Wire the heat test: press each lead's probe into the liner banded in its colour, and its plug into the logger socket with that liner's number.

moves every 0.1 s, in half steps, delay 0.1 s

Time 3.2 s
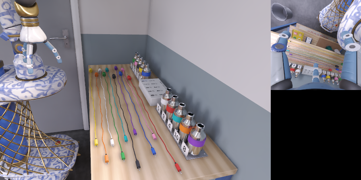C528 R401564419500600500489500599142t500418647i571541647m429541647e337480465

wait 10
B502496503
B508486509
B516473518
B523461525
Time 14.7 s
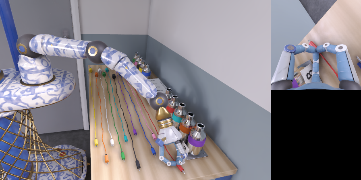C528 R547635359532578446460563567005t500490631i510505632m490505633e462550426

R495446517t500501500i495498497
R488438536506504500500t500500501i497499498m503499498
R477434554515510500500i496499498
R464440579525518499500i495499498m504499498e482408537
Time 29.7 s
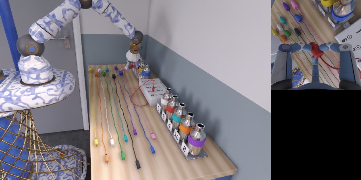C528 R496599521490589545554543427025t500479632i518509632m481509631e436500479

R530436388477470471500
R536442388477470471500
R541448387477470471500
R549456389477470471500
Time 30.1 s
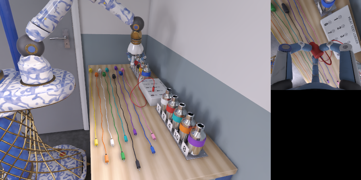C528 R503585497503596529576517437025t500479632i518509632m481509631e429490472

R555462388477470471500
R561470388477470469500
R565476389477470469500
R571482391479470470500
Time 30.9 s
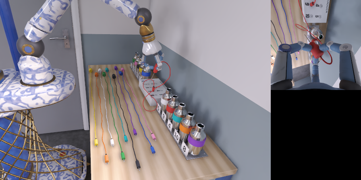C528 R531573448538592507591464479025t500479632i518509632m481509631e432489457

R571506430482476474500
R564520463483480477500
R556530490487484480500
R546528504492488485500
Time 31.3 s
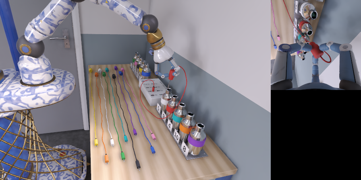C528 R547574432553585503585447502025t500479632i518509632m481509631e439494449

R535522507495490488500
R519514507
Ri491496495m509497497
R499500502499500498500t500503498i492497496m507498497
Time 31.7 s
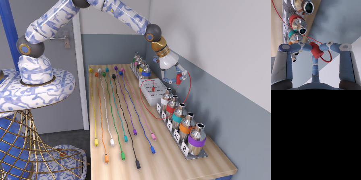C528 R555579433560580503580440511025t500479632i518509632m481509631e443499447

hold
hold
R496516499504500499500
R495530497509500496500
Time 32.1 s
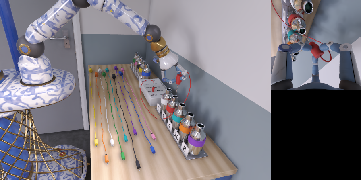C528 R555579433560580503579440511026t500479632i518509632m481509632e443498447

R495538497
R496538499
R499536502
R500534500
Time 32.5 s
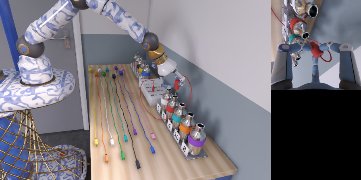C528 R554587433562578506578438509026t500479632i518509632m480509632e444500442

R499530498
R498526499m508497496
R500516500t500504498i490496494m509496495
R499512502i490494494m511495495
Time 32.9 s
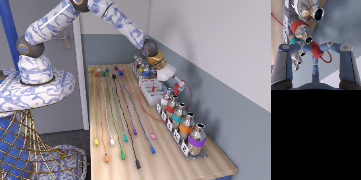C528 R554592433562578506578438509026t500480631i518510632m480510632e446502441

Rt500504499i489494494
hold
Rt500502500i492495496m508496497
R502504501t500501500i497498499m503498499
R502500501t500499500i501500500m500499500
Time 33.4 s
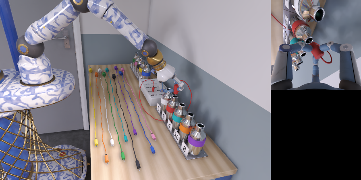C528 R554593433562578506578438509025t500481630i518510632m480510632e446502441

Rt500498500m499501500
R502500501t500498500i501501500m499501500
R502498501500500506500t500497500i501501500m498502500
R504494499499500510500t500495500i505503500m497503500
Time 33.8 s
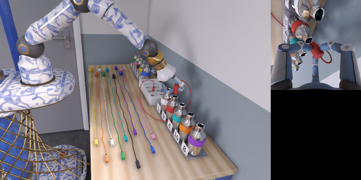C528 R554593433561579506578439509029t500479631i520510632m478511632e446503441

R506492500499500512500t500495501i505504500m497503500
R506490500499500512500t500496501m499502500
Rt500497501
R500498500t500498501
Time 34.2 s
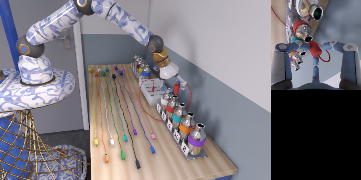C528 R555591433554584506583446509039t500473632i524514632m476514632e448505445

Rt500499501
Rt500506501i496498501m504498501
Rt500506500i496498500m504498500
Rt500505500i496498500m504498500
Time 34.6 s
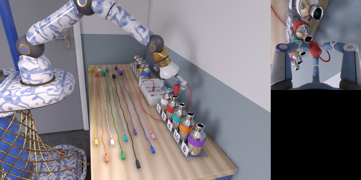C528 R555591433554584506583446509037t500474633i523514633m477513633e449505445

Rt500497500i495497500m504497500
Rm504497500
Rt500498500i500499500m500499500
Rt500510495i488493492m512494492
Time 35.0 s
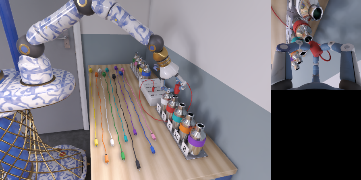C528 R555591433554584506583445509032t500474633i520511633m481511633e449505445

Rt500520489i478487481m522488481
Rt500524484i471484472m529484472
Rt500522485i472485474m527485474
Ri473486475
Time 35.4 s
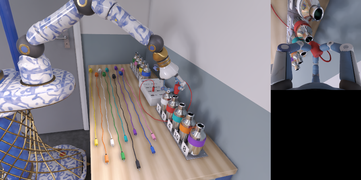C528 R554591433554584506584446509026t500478631i518509631m482509631e449505445

Rm527485475
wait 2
R504506501
R504516501
R502526501
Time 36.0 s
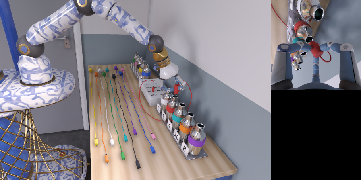C528 R554592433554584505584446509026t500478631i518510631m482510631e449505445

R504534499
R504536499
R504536501
R504536501
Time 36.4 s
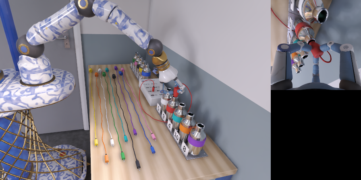C528 R554596433554584506584446509026t500479630i518510631m482510631e450507444

R504534501
R506536500
R504532499
R506530500
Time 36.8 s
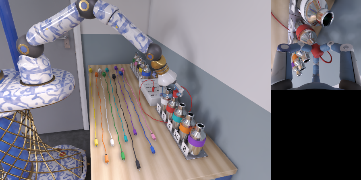C528 R554600433554584505583445509026t500479630i518511630m482511631e451509444

hold
hold
R506514500
R506504500t500515492i478487484m522487484
R506502500t500505497i491495496m509495496
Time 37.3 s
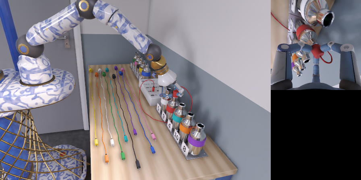C528 R554600433554584505583445509026t500479629i518511630m482511630e451509443

R506502500t500500499i499500500m501500500
Rt500500499i500501500m500501500
Rt500499499i500502500m499502500
Rt500498500i501502500m499502500
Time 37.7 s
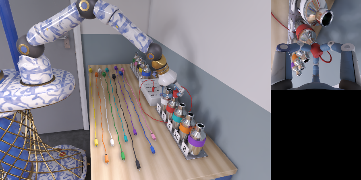C528 R554600433554584505584446509028t500477630i520510631m481511631e451509444

Rt500495500i503503500m496503500
Rt500494502i505504501m495503501
Rt500495503i505503501
Rt500496503i503501501m497501501
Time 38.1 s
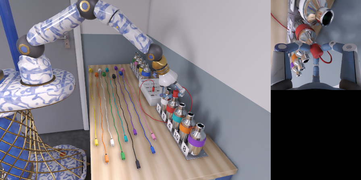C528 R555600433554584505583446509036t500473629i522513631m478513631e451509443

Rt500499502i501500501
hold
R498496499
R490478499t500501500
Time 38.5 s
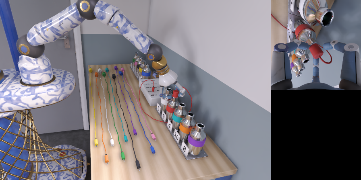C528 R555600433554584506583446509042t500470633i525515632m476514632e451509443

R480460497t500504500i498499500m502499501
R469450492498498501500t500506500i496497500m504498501
R464454486495492505500e471460509
R467476483485480510500t500504500i496498500m504497500e485480510
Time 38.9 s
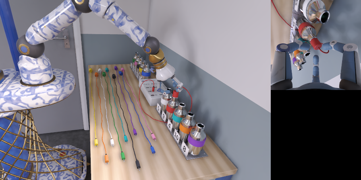C528 R550592431554584505584446511036t500475633i523513632m478513633e447503444

R472500480475470516500t500501499i497498499m504498498
R474518474471464521500t500509495i487493492m513492491
R473528470470462521500t500499500i499500500m501499500
R473532468470462521500t500507497i490494495m510494495
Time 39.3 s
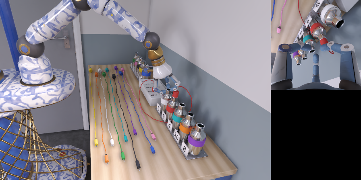C528 R543593426542591500584462539020t500481630i515509629m486508629e445501445

R473530470470462521500t500497502i505503504m494503504
R470532471470462521500t500498502m495503503
R470530471470462521500
R470530471469462523500
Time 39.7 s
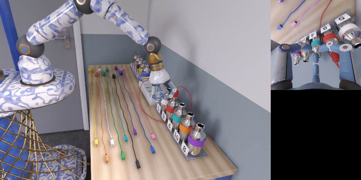C528 R536600419529595489571486569024t500479632i517510632m483510632e448504446

R470532471467462522500
R472532472468462520500
R474534474470462521500
R480538476470462521500
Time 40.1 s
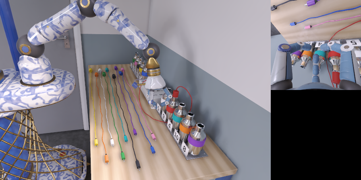C528 R529607412519595473548515587028t500478633i519511632m481511633e450507449

R483540479470462521500
R486544482470462521500
R490546485470462521500
R494548490470462519500
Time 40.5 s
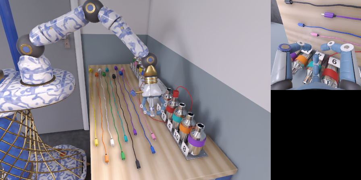C528 R526616407514589457516541590028t500478633i519511632m481511633e453513454

R498550491470462519500
R500544492473468517500
R501536496478474513500
R501524498485482508500
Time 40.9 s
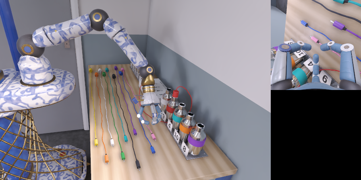C528 R526626405515581443486559580028t500478633i519511632m481511633e457523462

R501514498491490504500
R501506498496496501500
hold
hold
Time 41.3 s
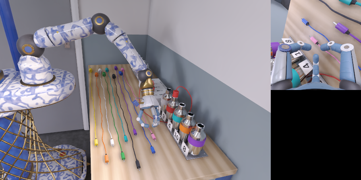C528 R526629405517577439479563575028t500478633i519511632m481511633e458528466

R501510490
R502518478
R504520478
R503520482
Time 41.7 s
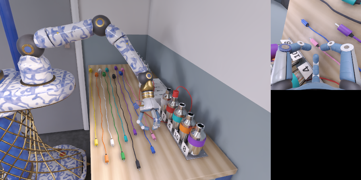C528 R526632401517577439479563575028t500478633i519511632m481511633e459529464

R502520486
R503516488t500504500i498499500m502499500
R502512494t500506500i496498500m504498500
Rt500506500m504498500
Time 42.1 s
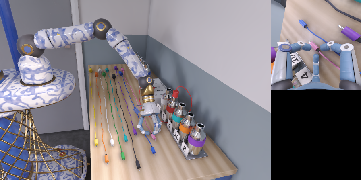C528 R527635399517577439479563575025t500480633i518510632m482510632e460533462

R501506498t500505500i496499501m504498500
R501506498t500504500i496499501m505498500
Rt500504500i496499501
Rt500504500i496499501m505499501
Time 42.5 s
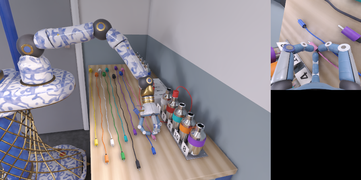C528 R527636399517578439479563575014t500486633i514507632m486507632e461533462

Rt500499499i496499500m505499500
Rt500499500i495499500m505498500
Rt500501499i499500499m501499499
Rt500504499i497500498m503499498
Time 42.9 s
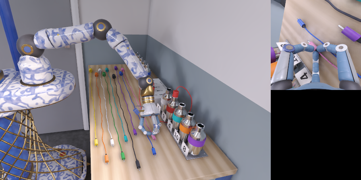C528 R527636399517578439479563575008t500486633i510504632m490505633e461533462

Rt500505498i496499497m504498496
hold
Rm504498497
hold
